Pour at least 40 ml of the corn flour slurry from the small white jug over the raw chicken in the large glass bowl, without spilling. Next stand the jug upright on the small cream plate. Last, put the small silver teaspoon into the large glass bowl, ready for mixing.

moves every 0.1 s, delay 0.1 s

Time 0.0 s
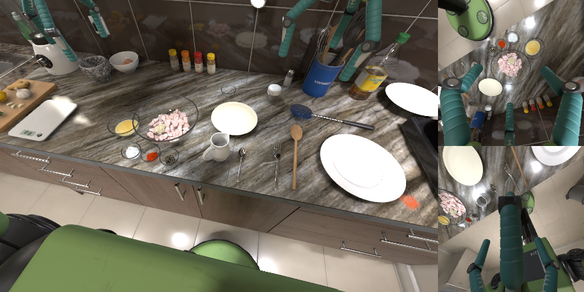C555 R541538320500600500598500480102e584495266 L428544344500600500402500520102e401503281

hold
L500504498500501499500
L499511495499501497495
L497524488498503492500
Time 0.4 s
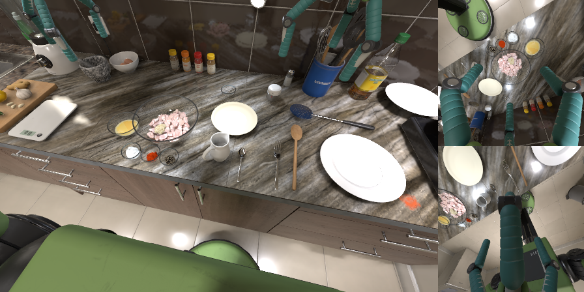C555 R541538320500600500598500480102e584495266 L428545343500600500402500521100e400504280

L494539482497505487495
L492555474497507482500
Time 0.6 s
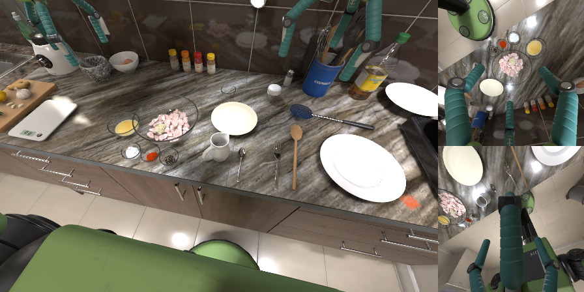C555 R541538320500600500598500480102e584495266 L427548342504600499402504522094e395508279

L491567468497510477493
L495573465498512475500
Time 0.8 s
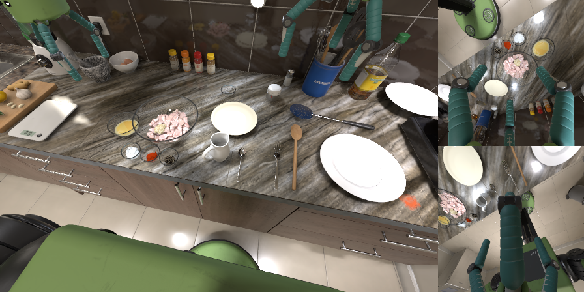C555 R541538320500600500598500480102e584495266 L426557338514599497404514525089e387518275

L500575465499514473500
L509573466502516473490e475621478
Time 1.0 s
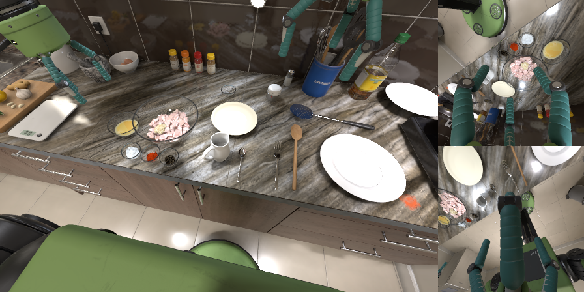C555 R541538320500600500598500480102e585495266 L425569332528596495409528532084e380534271

L517572468505519473500e491626476
L527567470510522475488e505613474
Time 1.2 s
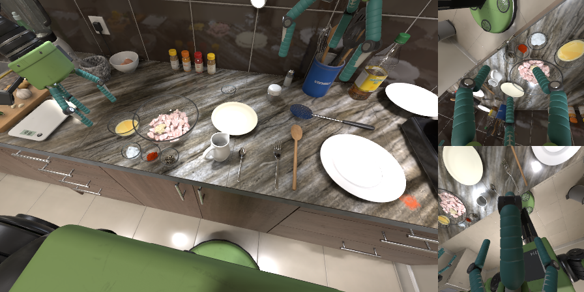C555 R541538320500600500598500480102e585495267 L426581326542591493418541540074e377555268

L538560475515524478500e513590474
L549547481520526484487e514562480
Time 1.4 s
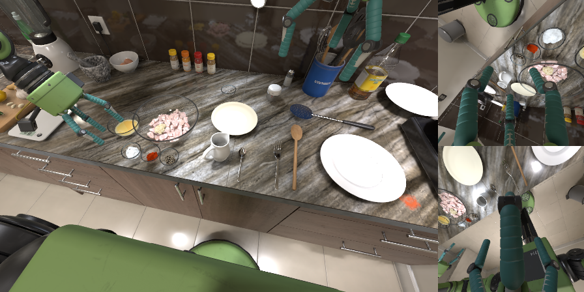C555 R541538320500600500598500480102e585495266 L430592322553584492430549552063e379572263

L558533489525527491500
L562519496527526498490
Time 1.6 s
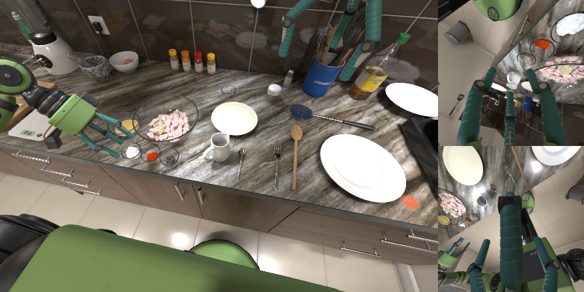C555 R541538320500600500598500480102e585495266 L438600319560580493443548567051e381580261

L560509501527525505500
L555503504525523510495e503484535
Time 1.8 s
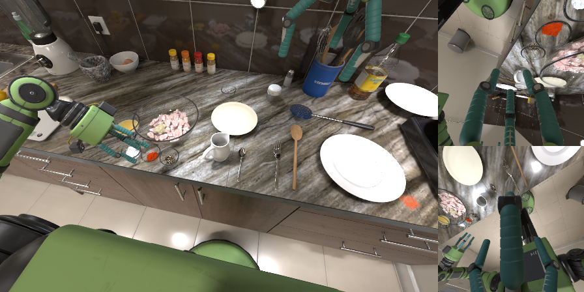C555 R541538320500600500598500480102e584495267 L448603318560580497454537581043e382580264

L547499505522520513500e510490543
L541497505520518515500e520503548
